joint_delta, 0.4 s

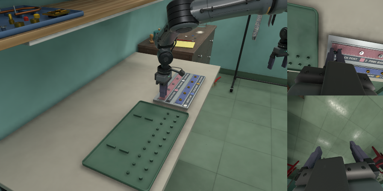R joints 17 1 3 84 -1 -101 -2, 527 -268 75, 0 0 -100, 0 -100 0, 94. L joints 62 67 -94 78 -58 -4 150, 417 518 47, 0 0 -100, 76 -65 0, 12. Torso joints 511. Base. Camera -503 835 627, 83 -19 -52, -23 -97 -1

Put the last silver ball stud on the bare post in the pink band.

R500500501500500500500500 L502465506461494501503496 B500500500
